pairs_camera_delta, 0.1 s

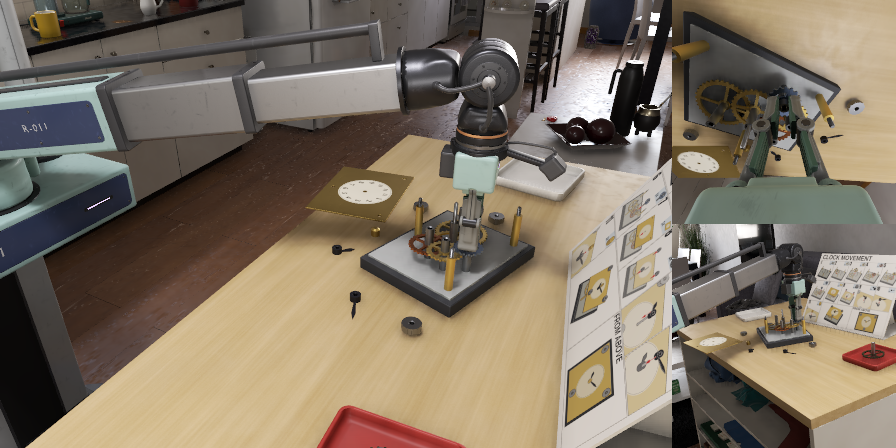R 186 17 783, 2 87 50, -34 47 -82, 11. Base. Camera 489, -1 -87 -50

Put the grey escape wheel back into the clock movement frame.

position x=+0 y=+0 z=+0 grip=+16 | base forward=+0 left=+0 turn_left=+0.0
